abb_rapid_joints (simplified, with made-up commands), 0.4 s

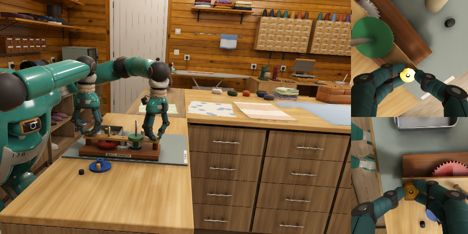R joints 130 37 -69 103 -72 97 -105, 395 44 966, -1 0 -100, 93 36 -1, 12, tips 0 -15 144, 12 14 146, -12 14 146. L joints 135 48 -95 60 -67 91 105, 634 133 965, 0 0 -100, 42 91 0, 12, tips 0 15 145, 12 -14 146, -12 -14 146. Torso joints 363. Base. Camera 998 -664 1298, -33 90 -28, 93 36 6
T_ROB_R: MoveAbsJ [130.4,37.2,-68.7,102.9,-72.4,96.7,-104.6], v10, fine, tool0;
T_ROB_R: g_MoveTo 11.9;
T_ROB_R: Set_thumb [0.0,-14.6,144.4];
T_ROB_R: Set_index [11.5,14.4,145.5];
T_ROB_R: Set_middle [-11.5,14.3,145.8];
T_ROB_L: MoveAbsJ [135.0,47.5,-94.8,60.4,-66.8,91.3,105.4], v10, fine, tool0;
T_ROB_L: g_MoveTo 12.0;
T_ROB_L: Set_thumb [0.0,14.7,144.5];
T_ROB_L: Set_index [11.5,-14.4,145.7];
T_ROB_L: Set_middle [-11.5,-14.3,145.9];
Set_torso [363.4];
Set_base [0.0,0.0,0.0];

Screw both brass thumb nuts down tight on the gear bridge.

T_ROB_R: MoveAbsJ [134.5,38.4,-73.9,102.6,-69.4,92.1,-53.3], v60, fine, tool0;
T_ROB_R: g_MoveTo 0.0;
T_ROB_R: Set_thumb [0.0,15.4,127.4];
T_ROB_R: Set_index [11.5,-8.9,133.9];
T_ROB_R: Set_middle [-11.5,-9.3,134.0];
T_ROB_L: MoveAbsJ [132.4,47.0,-89.3,59.3,-70.6,94.1,52.9], v60, fine, tool0;
T_ROB_L: g_MoveTo 0.0;
T_ROB_L: Set_thumb [0.0,-7.3,133.5];
T_ROB_L: Set_index [11.5,2.6,138.7];
T_ROB_L: Set_middle [-11.5,2.7,138.9];
Set_base [0.1,-0.2,0.0];
